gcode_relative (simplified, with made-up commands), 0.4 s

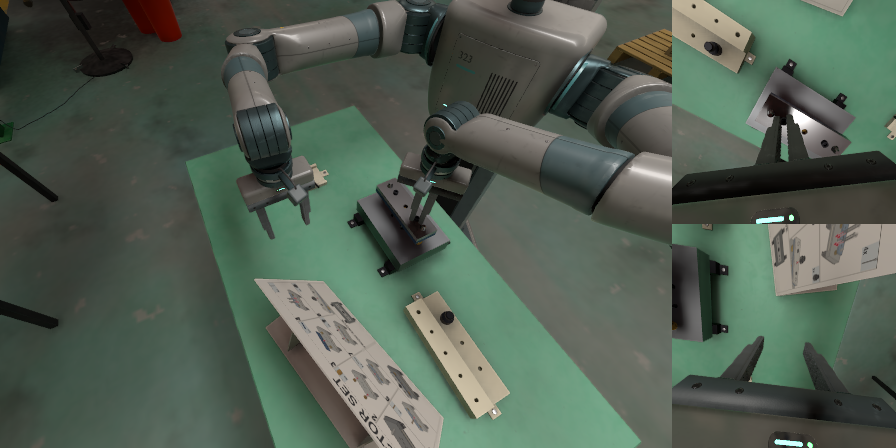R 658 -129 183, 0 0 -100, 93 -36 0, 72. L 422 62 148, 0 0 -100, 32 -95 0, 10. Base. Camera 843 190 741, -39 -37 -84, -67 74 -1

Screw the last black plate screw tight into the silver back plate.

T2 G91 G1 X0.0 Y-0.1 Z0.0 A0.3 B0.2 C-45.7 S0.4
